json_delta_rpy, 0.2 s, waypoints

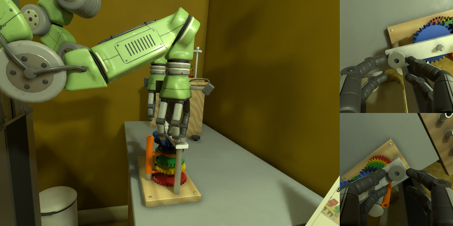R 322 -152 183, 0 0 -100, -62 -79 0, 34, tips 18 -25 147, 18 25 147, -18 25 147, -18 -25 146. L 338 73 181, 0 0 -100, -35 -94 0, 34, tips 18 25 147, 18 -25 146, -18 -25 147, -18 25 146. Base. Camera 146 -605 335, 33 92 -20, 94 -33 5

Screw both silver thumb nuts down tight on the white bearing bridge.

{"right": {"position": {"x": -0.2, "y": 0.1, "z": 0.0}, "rotation": {"roll": 0.0, "pitch": 0.0, "yaw": -0.2}, "grip": 0.21, "thumb": {"thumb_x": 0.0, "thumb_y": 5.0, "thumb_z": 0.0}, "index": {"index_x": 0.0, "index_y": -5.0, "index_z": 0.0}, "middle": {"middle_x": 0.0, "middle_y": -5.0, "middle_z": 0.0}, "ring": {"ring_x": 0.0, "ring_y": 5.0, "ring_z": 0.0}}, "left": {"position": {"x": 0.4, "y": 0.7, "z": -0.2}, "rotation": {"roll": 0.0, "pitch": 0.0, "yaw": -0.4}, "grip": 0.19, "thumb": {"thumb_x": 1.0, "thumb_y": -6.0, "thumb_z": 0.0}, "index": {"index_x": 0.0, "index_y": 8.0, "index_z": 0.0}, "middle": {"middle_x": 0.0, "middle_y": 5.0, "middle_z": 0.0}, "ring": {"ring_x": 0.0, "ring_y": -8.0, "ring_z": 0.0}}, "base": {"forward": 0.0, "left": -0.1, "turn_left": 0.0}}
